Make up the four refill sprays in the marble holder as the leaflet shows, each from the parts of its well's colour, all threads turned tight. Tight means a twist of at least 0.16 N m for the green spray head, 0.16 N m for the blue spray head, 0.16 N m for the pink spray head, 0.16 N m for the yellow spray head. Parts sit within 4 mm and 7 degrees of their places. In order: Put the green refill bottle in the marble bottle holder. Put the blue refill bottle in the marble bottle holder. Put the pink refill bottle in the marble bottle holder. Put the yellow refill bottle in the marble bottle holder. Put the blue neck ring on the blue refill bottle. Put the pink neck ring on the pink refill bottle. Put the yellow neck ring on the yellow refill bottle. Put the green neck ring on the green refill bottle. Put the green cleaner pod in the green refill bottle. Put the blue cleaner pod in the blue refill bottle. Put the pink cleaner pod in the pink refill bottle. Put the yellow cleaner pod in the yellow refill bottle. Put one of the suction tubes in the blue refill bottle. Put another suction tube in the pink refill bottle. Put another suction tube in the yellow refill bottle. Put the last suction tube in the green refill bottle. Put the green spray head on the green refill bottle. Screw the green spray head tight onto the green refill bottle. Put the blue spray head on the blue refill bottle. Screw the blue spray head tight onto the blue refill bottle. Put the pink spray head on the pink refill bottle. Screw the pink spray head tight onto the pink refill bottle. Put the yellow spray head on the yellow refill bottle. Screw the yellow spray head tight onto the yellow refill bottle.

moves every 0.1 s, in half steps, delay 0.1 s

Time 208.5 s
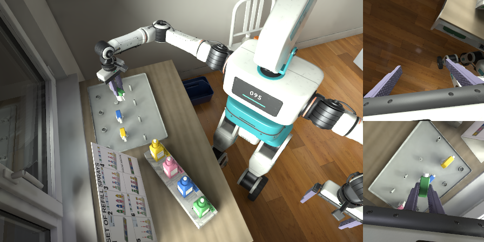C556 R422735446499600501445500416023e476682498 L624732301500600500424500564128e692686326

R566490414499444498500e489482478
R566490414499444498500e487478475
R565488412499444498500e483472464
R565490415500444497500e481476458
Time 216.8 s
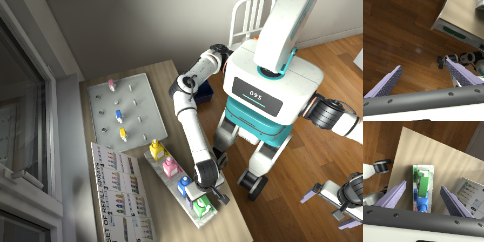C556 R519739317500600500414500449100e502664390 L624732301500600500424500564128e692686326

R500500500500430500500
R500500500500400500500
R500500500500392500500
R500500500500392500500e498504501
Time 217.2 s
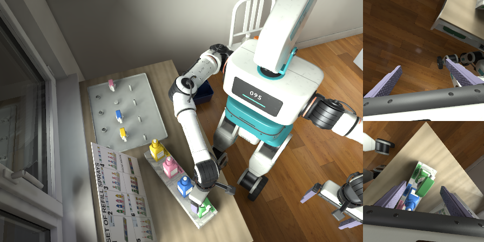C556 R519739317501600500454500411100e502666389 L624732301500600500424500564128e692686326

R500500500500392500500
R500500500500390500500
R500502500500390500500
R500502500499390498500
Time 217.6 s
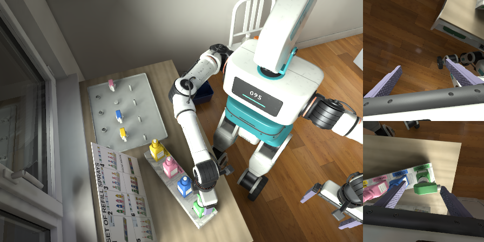C556 R519739317500600501535501406100e501667389 L624732301500600500424500564128e692686326

R500500500500390500500
R501500502500392500500
R500500500500392500500
R500500500500390500500
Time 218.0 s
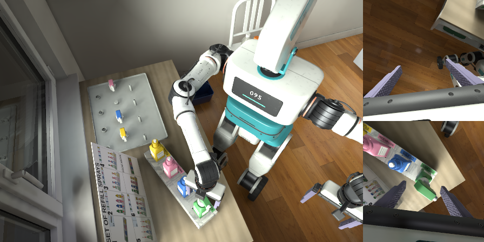C556 R520739317500600501593500463100e501669389 L624732301500600500424500564128e692686326

R500500500500390500500
R500500500499392498500
R497500500499392498500
R500500500500392500500
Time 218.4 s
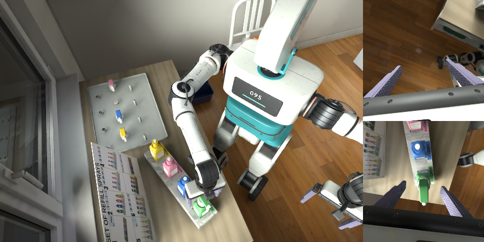C556 R519739317500600500590500544100e500671389 L624732301500600500424500564128e692686326

R500500500500390500500
R500500500500390500500
R500500500500392500500
R500500500500392500500
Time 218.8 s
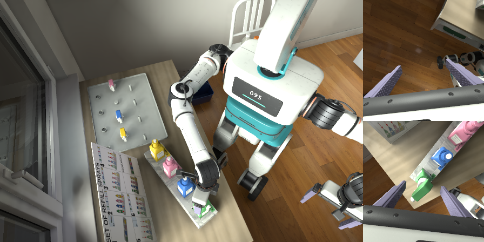C556 R519739317500600500527500596100e499673389 L624732301500600500424500564128e692686326

R500502500500390500500
R500502500500390500500
R500500500500392500500
R500498500500392500500
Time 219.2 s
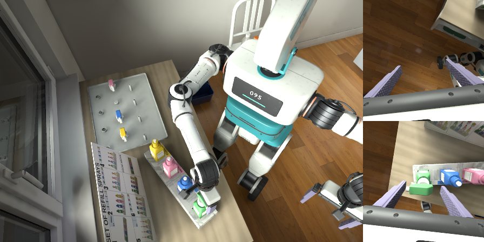C556 R519740317500600500447500585100e499674389 L624732301500600500424500564128e692686326

R500500500500390500500
R500500500501390502500
R500500500501392502500
R502500499500416500500
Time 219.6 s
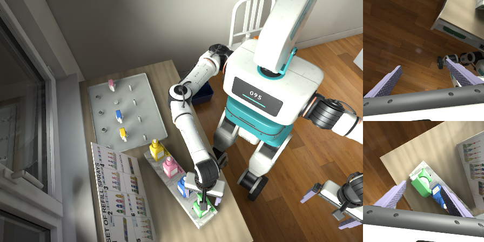C556 R519739317500600500402500517100e499675389 L624732301500600500424500564128e692686326

R500502500500460500500
hold
R500500500
hold
R500498500500500500460
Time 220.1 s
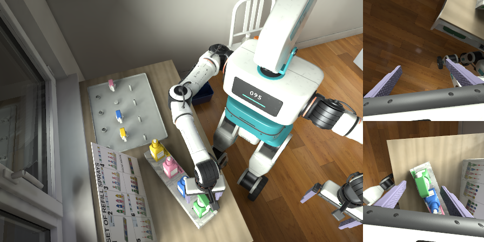C556 R519739317500600500401500489100e499676389 L624732301500600500424500564128e692686326

R500500500500500500460
R500500500500500500460
R500500500500500500460
R500500500500500500460
R500500500500500500460
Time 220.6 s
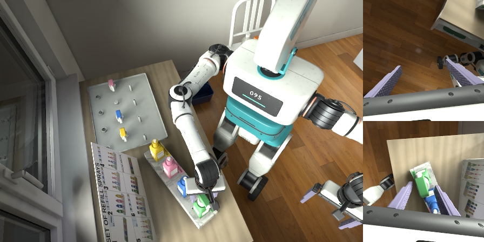C556 R519739317500600500401500489060e499676389 L624732301500600500424500564128e692686326

R500500500500500500460
R500500500500500500460
R499500498500502500490
R499500498500500500490
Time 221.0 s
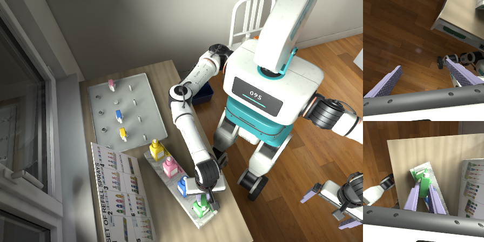C556 R519739317500600500401500489024e499676389 L624732301500600500424500564128e692686326

R500500500500500500490
R500500500500500500490
R500500500500524500500
R500500500500570500500
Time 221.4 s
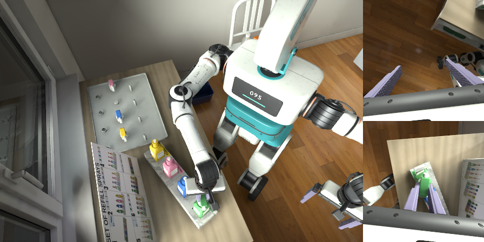C556 R519739317500600500401500490023e499676389 L624732301500600500424500564128e692686326

R498500501500600500500
R498500501500608500500e500486503
R500500500500610500500
R500500500500610500500
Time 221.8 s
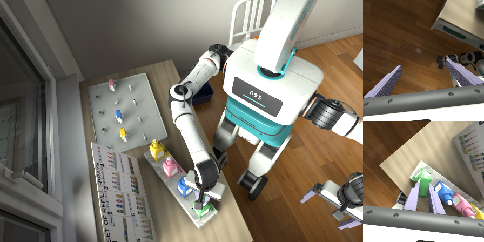C556 R519739317500600500415500553023e499674389 L624732301500600500424500564128e692686326

R500500500500608500500
R500500500498608501500
R500500500498610501500
R500500500500610500500
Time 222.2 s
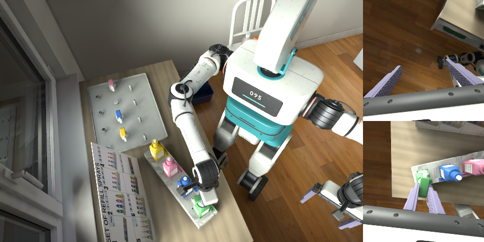C556 R519740317500600500482500598023e499673389 L624732301500600500424500564128e692686326

R500500500500610500500
R502500499500610500500
R502500499500608500500
R502500499500608500500
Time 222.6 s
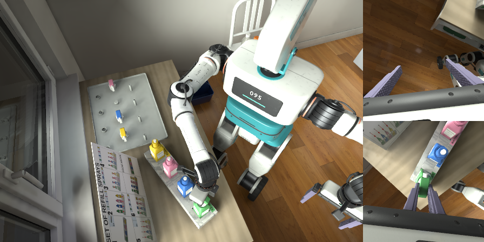C556 R519740317500600500569500572023e500672389 L624732301500600500424500564128e692686326

R499500498500610500500
R499500498500610500500
R499500498500610500500
R499500498500610500500
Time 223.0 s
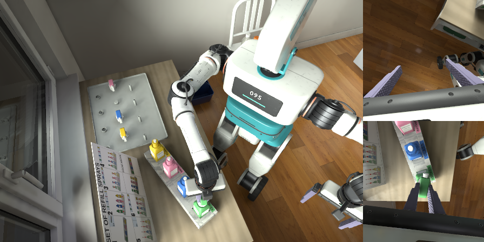C556 R520740317500600500600500508023e500671389 L624732301500600500424500564128e692686326

R499500498500610500500
R499500498498610501500
R499500498498610501500
R499500498500610500500
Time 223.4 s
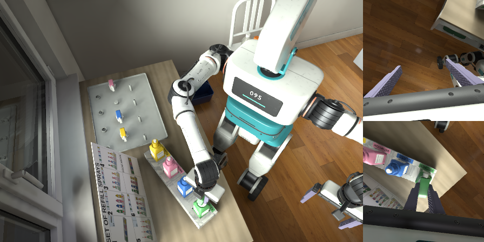C556 R520740317500600500565500424023e500669389 L624732301500600500424500564128e692686326

R499500498500608500500
R499500498500608500500e507484499
R499500498501610502500
R500500500500610503500
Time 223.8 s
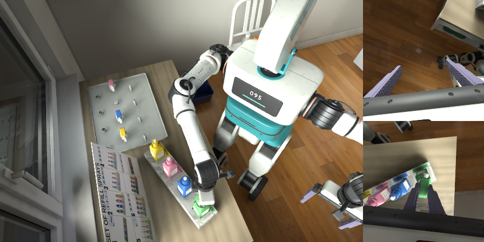C556 R519740317501600500498500400023e501667389 L624732301500600500424500564128e692687326

R500500500498610501500
R497500500500610500500
R497500500500584500500
R500500500498540501500
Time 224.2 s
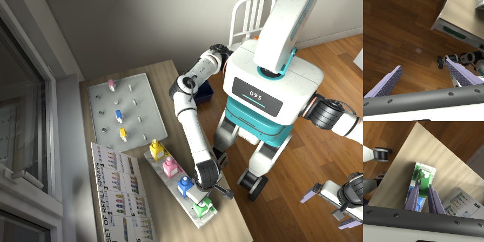C556 R519740317500600500424501435023e503665389 L624732301500600500424500564128e692687326

hold
hold
R499500498500500500540
R499500498500500500540
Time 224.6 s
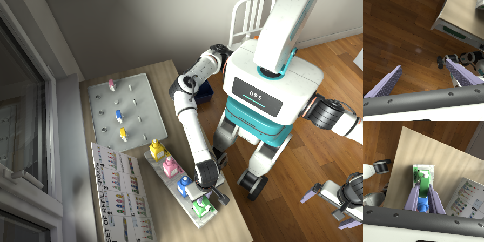C556 R519740317500600500414500449023e503664390 L624732301500600500424500564128e692687326

R500500500500500500540
R500500500498500501540
R500500500498498501540
R500500500500498500539
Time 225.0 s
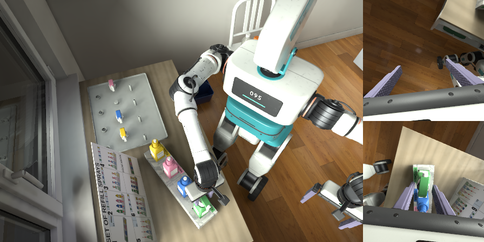C556 R519740317500600500414500450061e503664390 L624732301500600500424500564128e692687326

hold
hold
hold
hold
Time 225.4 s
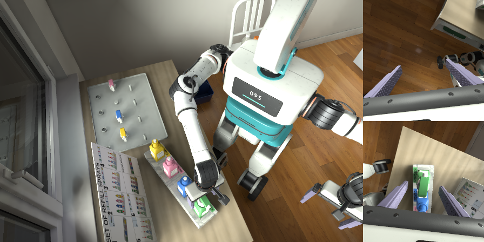C556 R519740317500600500414500449100e503664390 L624732301500600500424500564128e692687326

R500500500500494500500
R500500500500454500500
R500500500500412500500
R500500500500394500500
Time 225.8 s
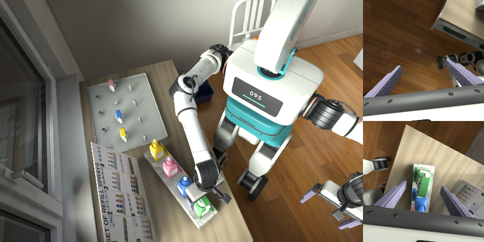C556 R519740317500600500423500437100e502664389 L624732301500600500424500564128e692687326

R500500500500392500500
R500500500500392500500
R500500500498390501500
R500502500498390501500
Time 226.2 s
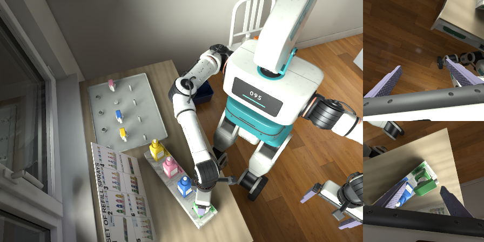C556 R519740317500600500504500400100e501667389 L624732301500600500424500564128e692687326

R500500500500392500500
R500500500500392500500
R500500500500390500500
R500502500500390500500
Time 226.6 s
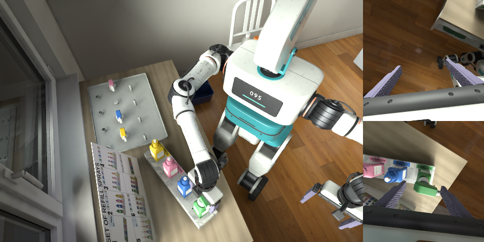C556 R519740317500600500570500428100e500669389 L624732301500600500424500564128e692687326

R500500500500392500500
R500500500500392500500
R500500500500390500500
R498500501500390500500
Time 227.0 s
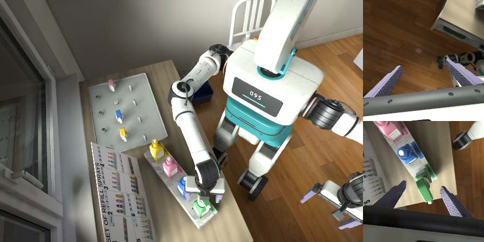C556 R520740317500600500599500514100e500672389 L624732301500600500424500564128e692687326

R500500500500392500500
R500500500500392500500
R500500500500390500500
R500500500500390500500
